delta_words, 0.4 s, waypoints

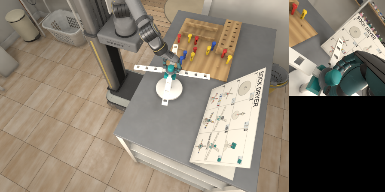R 80 676 535, -3 100 -1, 91 2 -41, 40, tips 13 13 104, 17 65 105, 3 66 105. Base. Camera 1717, -6 87 49, 100 7 0

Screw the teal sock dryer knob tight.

R up 1 near 2 tipaway 1 ccw 37 tipright 1 close 14t500506500i500491500m500492500 B500499500
